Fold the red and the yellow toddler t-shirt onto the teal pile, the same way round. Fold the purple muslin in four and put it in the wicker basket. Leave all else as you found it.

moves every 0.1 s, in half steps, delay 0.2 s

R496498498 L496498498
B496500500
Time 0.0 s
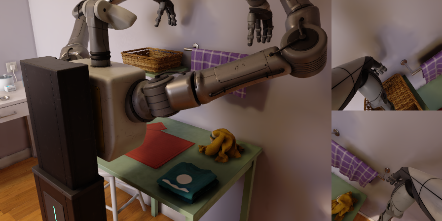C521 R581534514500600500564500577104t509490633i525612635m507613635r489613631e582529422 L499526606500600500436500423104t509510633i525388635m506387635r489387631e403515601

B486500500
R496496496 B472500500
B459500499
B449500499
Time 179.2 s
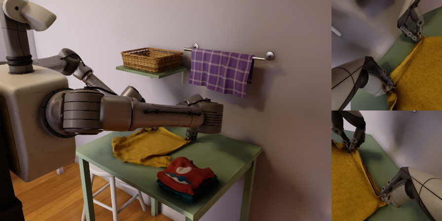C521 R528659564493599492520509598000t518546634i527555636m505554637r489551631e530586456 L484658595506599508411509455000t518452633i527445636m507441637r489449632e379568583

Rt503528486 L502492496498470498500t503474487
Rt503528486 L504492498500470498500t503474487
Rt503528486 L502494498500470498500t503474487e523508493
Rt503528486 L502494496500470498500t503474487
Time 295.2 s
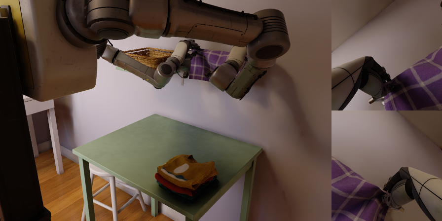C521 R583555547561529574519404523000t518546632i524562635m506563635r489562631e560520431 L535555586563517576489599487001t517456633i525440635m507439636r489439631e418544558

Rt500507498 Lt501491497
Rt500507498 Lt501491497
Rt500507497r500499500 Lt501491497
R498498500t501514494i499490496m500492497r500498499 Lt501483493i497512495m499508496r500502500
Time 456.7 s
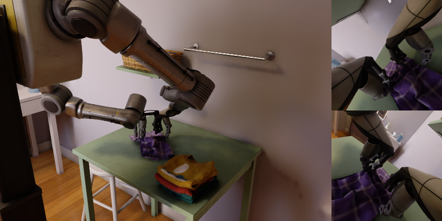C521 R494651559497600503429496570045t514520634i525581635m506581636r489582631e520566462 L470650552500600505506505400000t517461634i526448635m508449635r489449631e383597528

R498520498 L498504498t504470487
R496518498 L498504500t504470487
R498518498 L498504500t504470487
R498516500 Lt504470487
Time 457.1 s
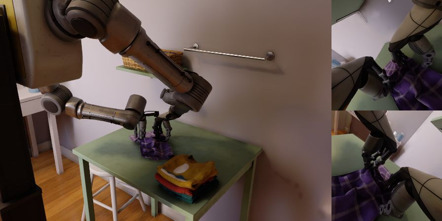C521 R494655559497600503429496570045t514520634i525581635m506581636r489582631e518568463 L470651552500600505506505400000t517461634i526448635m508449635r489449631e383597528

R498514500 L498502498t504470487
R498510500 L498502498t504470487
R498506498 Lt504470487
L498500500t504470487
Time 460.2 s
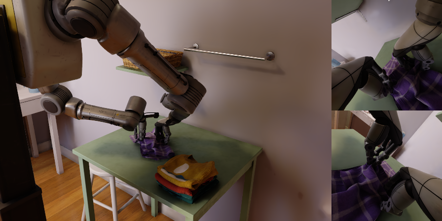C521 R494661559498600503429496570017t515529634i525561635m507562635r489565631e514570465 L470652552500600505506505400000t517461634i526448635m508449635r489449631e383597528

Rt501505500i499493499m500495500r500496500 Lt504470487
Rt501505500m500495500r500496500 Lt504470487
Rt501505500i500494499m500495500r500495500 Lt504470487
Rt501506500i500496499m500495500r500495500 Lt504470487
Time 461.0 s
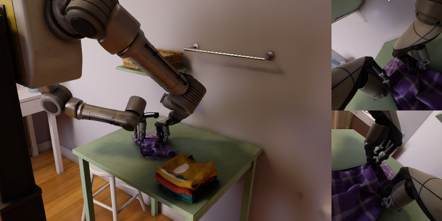C521 R494661559498600503429496570002t516536635i526553636m507553636r489554631e514570465 L470652552500600505506505400000t517461634i526448635m508449635r489449631e383597528

Rt504533487i495482492m499489495 Lt504470487
Rt504532486 Lt504470487
R498502498t504533486 Lt504470487
Rt504533486 Lt504470487
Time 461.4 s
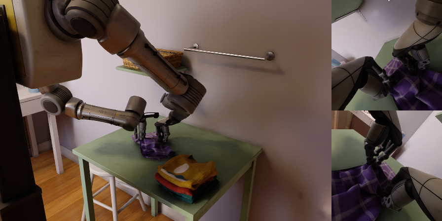C521 R494661559498600503429496570000t516537635i526552635m508553636r489552631e514570465 L470652552500600505506505400000t517461634i526448635m508449635r489449631e383597528

Rt504533486 Lt504470487
Rt504533486 Lt504470487
Rt504533486 Lt504470487
Rt504533486 Lt504470487
R500502498t504533486 Lt504470487
Rt504533486 Lt504470487
Rt504533486 Lt504470487
Rt504533486 Lt504470487
Rt504533486 Lt504470487
Rt504533486 Lt504470487
R498502500t504533486 Lt504470487
Rt504533486 Lt504470487
Rt504533486 Lt504470487
R500502498t504533486 Lt504470487
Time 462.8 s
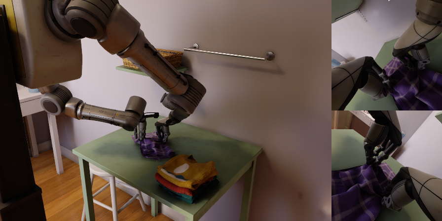C521 R494661559497600503429496570000t516537635i525552635m509554637r489552631e514570465 L470652552500600505506505400000t517461634i526448635m508449635r489449631e383597528

Rt504533486 Lt504470487
Rt504533486 Lt504470487
Rt504533486 Lt504470487
Rt504533486 Lt504470487
R500496498t504533486 L498496500t504470487
R500488498t504533486 L498492500t504470487
R500480500t504533486 L498490498t504470487
R500474500t504533486 L498488498t504470487
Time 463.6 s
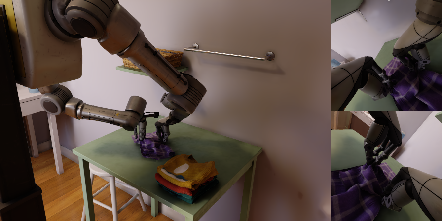C521 R494661559497600503429496570000t516537635i525552635m509554637r489552631e514570465 L470652552500600505506505400000t517461634i526448635m508449635r489449631e383597528

R502468502t504533486 L498488498t504470487
R502464504t504533486m496488493 L498486498t504470487
R504464504t504533486 L498486498t504470487
R504466504t504533486e517478506 L498486498t504470487
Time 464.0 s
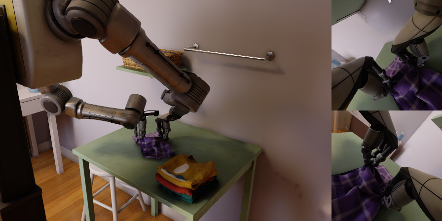C521 R495655560497600503429496570000t516537635i525552635m509554637r489552631e517568464 L470649552500600505506505400000t517461634i526448635m508449635r489449631e383597528

R502466504t504533486e515480506 L498486498t504470487
R502468502t504533486 L496488498t504470487
R502478498t504533486 L496492498t504470487
R498484500t504533486 L496494498t504470487
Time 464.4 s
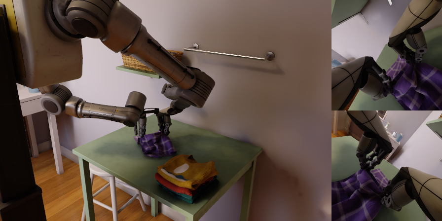C521 R496649561497600503429496570000t516538635i525552635m504554637r489552631e520564463 L470647551500600505506505400000t517461634i526448635m508449635r489449631e383597528

R498492500t504533486 L498496498t504470487
Rt504533486 Lt504470487
Rt504533486 Lt504470487
Rt504533486 Lt504470487
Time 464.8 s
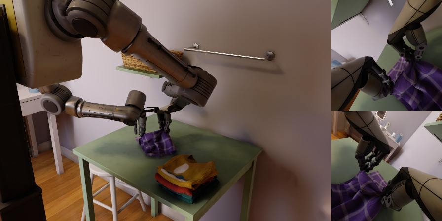C521 R496646560497600503429496570000t516538635i526553635m504554637r489552631e522563462 L470646551500600505506505400000t517461634i526448635m508449635r489449631e383597528

R498496500t504533486 L496496498t504470487
R500486498500504500500t504533486 L496488498500504500500t504470487
R500474498500508500500t504533486 L498476498498508500500t504470487
R502460496500512498500t504533486 L498462498498514502500t504470487e497494525
R501450494500514498500t504532486 L498452498498516502500t504470487e495492529
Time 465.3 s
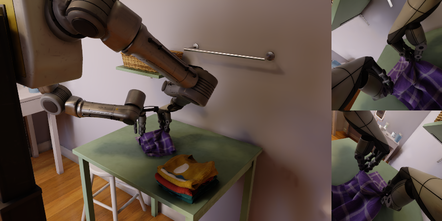C521 R496644560497600503431496572000t516538635i526553635m504554637r489552631e522563462 L470644551500600505504505400000t517461634i526448635m508449635r489449631e383597528

R503448492502516498500t504532486 L500448498498516502500t504470487e497492527
R505448489502516500500t504532486 L500448498498516502500t504470487
R507448487500516500500t504532486 L500450498500516500500t504470487
R506448485500516500500t504532486 L504450496500514500500t504470487
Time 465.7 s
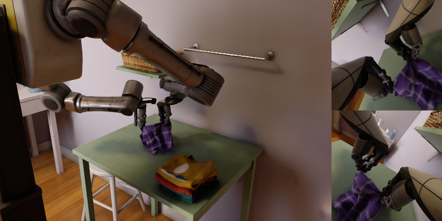C521 R497634559499600503439497579000t516538635i526553635m504554637r489552631e526561457 L470634551499600504493504400000t517461634i526448635m508449635r489449631e381596533

R508450483500514500500t504532486 L504450496500514500500t504470487
R510450483500512500500t504532486 L504450496500514500500t504470487
R510452481500512500500t504532486 L506452495500512500500t504470487e512488521
R510450479500514500500t504532486 L506454495500512502500t504470487e515488523
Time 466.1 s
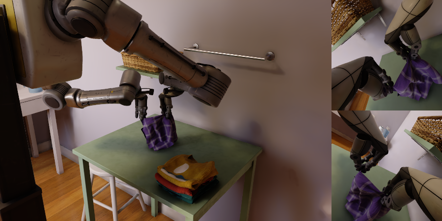C521 R499625557499600504447496584000t516538635i526553635m504554637r489551631e530559450 L471625550500600504483503401000t517461634i526448635m508449635r489449631e381594536

R508452479500518500500t504532486 L506454495500518502500t504470487e511488523
R508452479502520500500t504532486 L504454496502522500500t504470487e505488526
R506454477502522498500t504532486 L504452496502522500500t504470487e503486528
R505454475502524498500t504532486 L504454498502522500500t504470487e505484530
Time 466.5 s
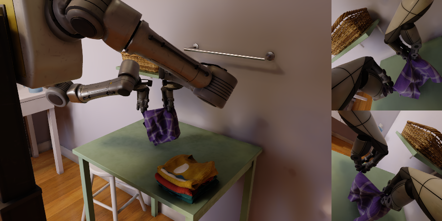C521 R501614552499600504458496591000t516538635i526553635m504554637r489551631e532557443 L473614549500600504471504404000t517461634i526448635m508449635r489449631e383592540

R505454475502524500500t504532486 L504454500502524500500t504470487
R505454475502522500500t504532486 L504456500502524500500t504470487
R504460477502518500500t504532486 L504460500502520500500t504470487
R502466482500514500500t504532486 L504466500502516500500t504470487
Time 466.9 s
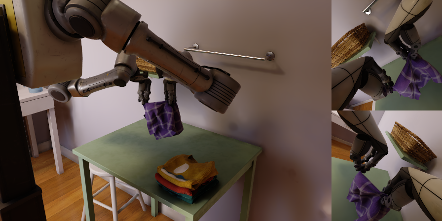C521 R503604547501600506474494596000t516538635i526553635m504554637r489551631e533558436 L475604549501600506455506411000t517461634i526448635m508449635r489449631e384589546

R500474486500512500500t504532486 L502474500500512500500t504470487
R499482490500508500500t504532486 L500482500500508500500t504470487
R499492494t504532486 L498490500t504470487
Rt504532486 Lt504470487
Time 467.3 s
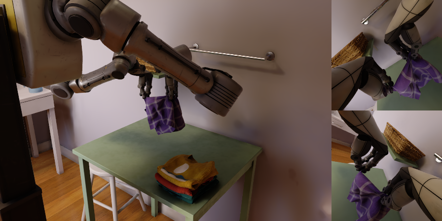C521 R503598543501600507485493599000t516538635i526553635m504554637r489551631e533559432 L476598549502600506445506416000t517461634i526448635m508449635r489449631e386587550

Rt504532486 Lt504470487
Rt504532486 Lt504470487
Rt504532486 Lt504470487
Rt504532486 Lt504470487
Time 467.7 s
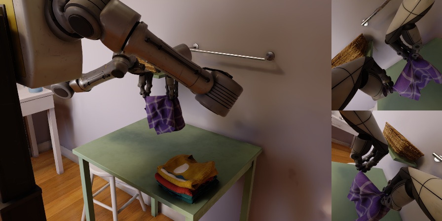C521 R504597543501600507485493599000t516538635i526553635m504554637r489551631e533558431 L476597549502600507445506417000t517461634i526448635m508449635r489449631e386586550

Rt504532486 Lt504470487
Rt504532486 Lt504470487
Rt504532486 Lt504470487
R498494498502502498500t504532486 L498496500502502500500t504470487
R499484494502506498500t504532486 L502486500502506500500t504470487
R503470488504510498500t504532486 L506472501504510498500t504470487
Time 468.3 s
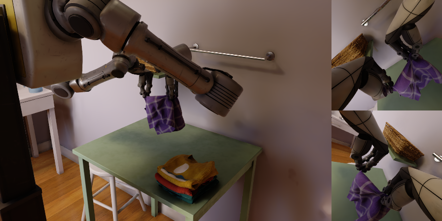C521 R504597543501600507485493599000t516538635i526553635m504554637r489551631e533558431 L476597549502600507445506417000t517461634i526448635m508449635r489449631e386586550

R508456483506516497500t504532486 L510456501506516497500t504470487e513478529
R508446479508520497500t504532486 L514446502508520497500t504470487
R508438479510522497500t504532486 L517440504510524497500t504470487
R508438483510524497500t504532486 L515438504510524495500t504470487
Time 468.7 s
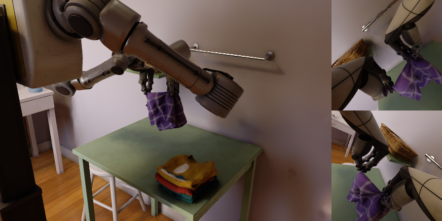C521 R504593541503600509491491599000t516538635i526553635m504554637r489551631e533559428 L478593549503600509440509420000t517461634i526448635m508449635r489449631e388584554

R507436487508524497500t504532486 L513434505510522495500t504470487
R503436490508520495500t504532486 L511436507508520495500t504470487
R501436492507516493500t504532486 L511436509510518495500t504470487e518464534
R501436494509514493500t504532486 L511434509509514493500t504470487e518464534
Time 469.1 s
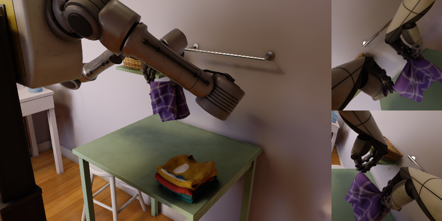C521 R507580537507599515508484598000t516538635i526553635m504554636r489551631e533559426 L482580550507599515428515432000t517461634i526448635m508449635r489449631e392578560

R504436498509512493500t504532486 L509436509509512493500t504470487
R502436498509512493500t504532486e512478521 L509436509509512493500t504470487
R502436498509510493500t504532486e513476523 L509434509511512493500t504470487
R502438498509510493500t504532486 L507436509509510493500t504470487
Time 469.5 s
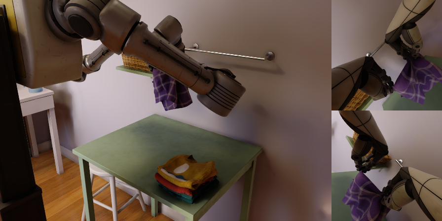C521 R509565536514597521520476595000t516538635i526553635m504553636r489551631e534557429 L485565552514597521421523444000t517461634i526448635m508449635r489449631e396571566

R500446500507510493500t504532486 L505444510507510493500t504470487
R500454502505508493500t504532486 L503454508508508495500t504470487
R498464502504506496500t504532486 L501464506506506495500t504470487
R498476500t504532486 L500474504t504470487
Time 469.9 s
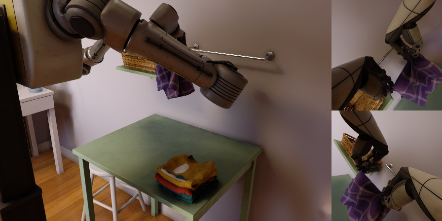C521 R510552536520594526526469591000t516538635i526553635m504553636r489551631e536553434 L488552554520595525418531452000t517461634i526448635m508449635r489449631e399565571

R498488498t504532486 Lt504470487
Rt504532486 Lt504470487
R498498498t504532486 L496498500t504470487
Rt504532486 Lt504470487
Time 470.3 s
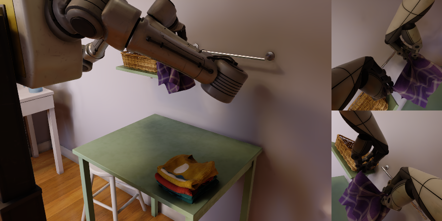C521 R510547537523594527528467590000t516538635i526553635m504553636r489551631e537551437 L489547555523594527417533455000t517461634i526448635m508449635r489449631e401562572

Rt504532486 Lt504470487
Rt504532486 Lt504470487
R496498500502500500500t504532486 Lt504470487
Rt504532486 Lt504470487
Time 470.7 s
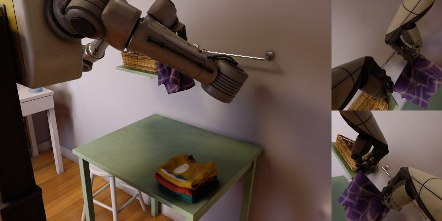C521 R510547537523594527528467590000t516538635i526553635m504553636r489551631e537551437 L489547555523594527417533455000t517461634i526448635m508449635r489449631e401562572

Rt504532486 Lt504470487
R498498498t504532486 Lt504470487
Rt504532486 Lt504470487
Rt504532486 Lt504470487
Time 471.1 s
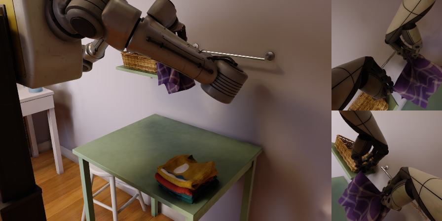C521 R510547537523593528528466590000t516538635i526553635m504553636r489551631e537551437 L488547555523594527417533455000t517461634i526448635m508449635r489449631e401562572

Rt504532486 Lt504470487
Rt504532486 L496502500500500498500t504470487
Rt504532486 L496508500495500492500t504470487
Rt504532486 L494516499491500487500t504470487
Rt504532486 L492524499486502481500t504470487
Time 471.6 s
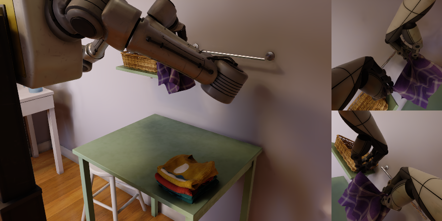C521 R510547537523593528528466590000t516538635i526553635m504553636r489551631e537551437 L489547555523593527417534455000t517461634i526448635m508449635r489449631e400562572

Rt504532486 L494530499483502478500t504470487
Rt504532486 L494532499481500478500t504470487e441546480
Rt504532486 L496532496481500478500t504470487e443546476
Rt504532486 L499532494481500476500t504470487e446548468
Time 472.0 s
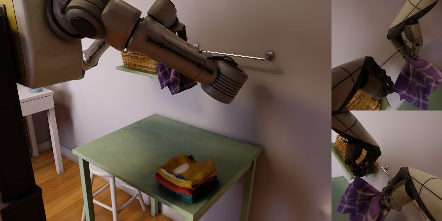C521 R510547537523593528528466590000t516538635i526553635m504553636r489551631e537551437 L489553554536592516422539452000t517461634i526448635m508449635r489449631e392570569

Rt504532486 L501532492481500478500t504470487e450544465
Rt504532486 L501528492484500480500t504470487
Rt504532486 L501522494488500483500t504470487
Rt504532486 L499516494493500489500t504470487
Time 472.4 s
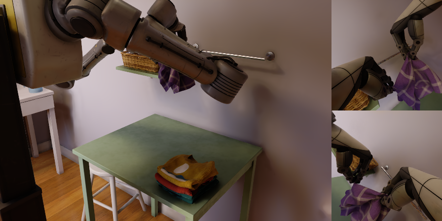C521 R510547537523593528528466590000t516538635i526553635m504553636r489551631e537551437 L490559552550586504429544446000t517461634i526448635m508449635r489449631e381579563

Rt504532486 L500510496495500492500t504470487
Rt504532486 Lt504470487
Rt504532486 Lt504470487
Rt504532486 Lt504470487
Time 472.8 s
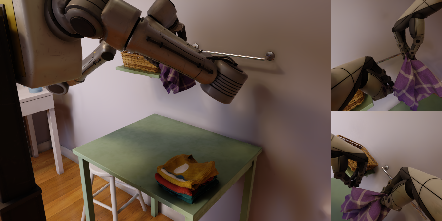C521 R510547537523593528528466590000t516538635i526553635m504553636r489551631e537551437 L491562551557582499432546443000t517461634i526448635m508449635r489449631e376584558

Rt504532486 Lt504470487
Rt504532486 Lt504470487
Rt504532486 Lt504470487
Rt504532486 Lt504470487
Rt504532486 Lt504470487
Rt504532486 Lt502477490i496511495m498503497r500495501
Rt504532486 L498500498t499497497i499493500m499488500r500481502
Rt504532486 L498502498500500498500t497516500i501475502m499472501r500473501
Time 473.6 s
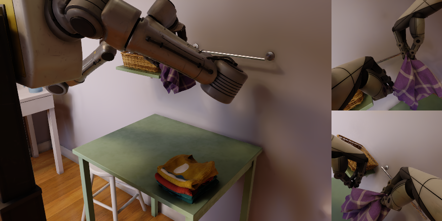C521 R510547537523593528528466590000t516538635i526553635m504553636r489551631e537551437 L491562551557582499432546443000t517461634i526448635m508449635r489449631e376585557

Rt504532486 L498502498498500498500t496523501i499470501m500470502r500475499
Rt504532486 L498500496498500496500i499481499m499481499
Rt504532486 L498500496i498490499m499492499r500493499
Rt504532486 L498502498498500498500m499498499
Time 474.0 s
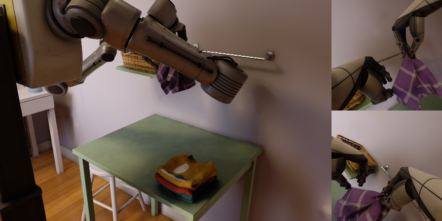C521 R510547537523593528528466590000t516538635i526553635m504553636r489551631e537551437 L491563551557582499432546443032t515473634i527426637m507424637r489423633e375585557

Rt504532486 L498502498498500498500
Rt504532486 L498502498
Rt504532486 L498502496498500496500t500499500
Rt504532486
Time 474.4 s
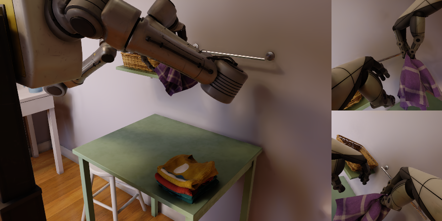C521 R510547537523593528528466590000t516538635i526553635m504553636r489551631e537551437 L491563551558581498433546442050t513483635i525417636m506416635r489416632e375586556

Rt504532486 L498500498
Rt504532486 L500500498500500498500
Rt504532486 L498502498498500496500
Rt504532486 L498500498
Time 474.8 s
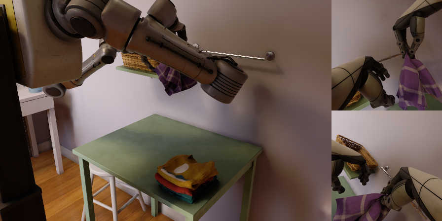C521 R510547537523593528528466590000t516538635i526553635m504553636r489551631e537551437 L491564550560580497434547442050t513482634i525416636m506416635r489416632e374587554

Rt504532486
Rt504532486
Rt504532486
Rt504532486
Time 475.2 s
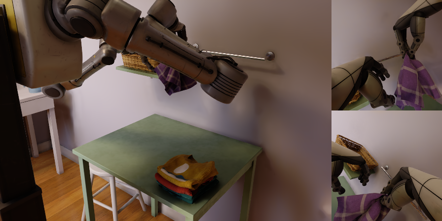C521 R510547537523593528528466590000t516538635i526553635m504553636r489551631e537551437 L491564550561579496435547441050t513482635i525416636m506416635r489416632e373588554

Rt504532486
Rt504532486
Rt504532486
Rt504532486
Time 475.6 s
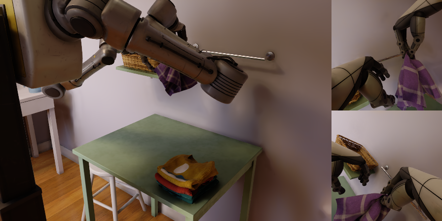C521 R510547537523593528528466590000t516538635i526553635m504553636r489551631e537551437 L491564550561579496435547441050t513482635i525416636m506416635r489416632e373588554

Rt504532486
Rt504532486
Rt504532486
Rt504532486
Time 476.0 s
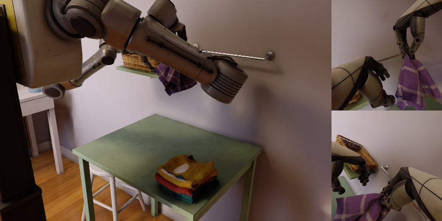C521 R510547537523593528528466590000t516538635i526553635m504553636r489551631e537551437 L491564550561579496435547441050t513482635i525416636m506416635r489416632e373588554

Rt504532486
Rt504532486
Rt504532486
Rt504532486 Lt500501500i500499500m500499500r500499500
Rt504532486 L492494503494498501500t499505499i500496499m500496500r500495500
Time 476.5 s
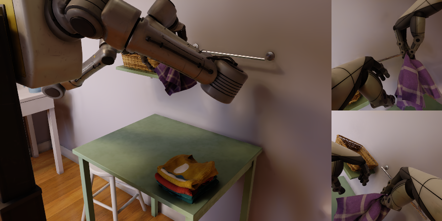C521 R510547537523593528528466590000t516538635i526553635m504553636r489551631e537551437 L491564550561579496435547441050t513482635i525416636m506416635r489416632e373588554

Rt504532486 L485488510486498502500t499508499i500492499m500493500r500492500
Rt504532486 L479482514478498504500t499509500i500491500m500492500r500491500
Rt504532486 L476480519474498505500i500494500
Rt504532486 L478480517470498505500
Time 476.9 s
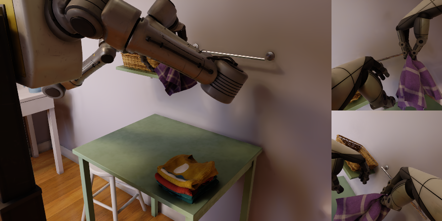C521 R510547537523593528528466590000t516538635i526553635m504553636r489551631e537551437 L490563551561579493435544438058t513486634i525412635m506412635r489411632e373587554

Rt504532486 L481482512470496505500e504488518
Rt504532486 L482484504474490503500
Rt504532486 L481488496478484500500
Rt504532486 L478490486481480496500
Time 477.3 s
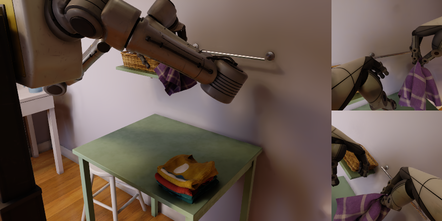C521 R510547537523593528528466590000t516538635i526553635m504553636r489551631e537551437 L486560554558578477435528429070t512492634i525406635m506407635r489406632e373585557

Rt504532486 L475490477485476494500
Rt504532486 L473494473487474493500
Rt504532486 L473496471487474493500e511524451
Rt504532486 L476498468487474493500e506518463
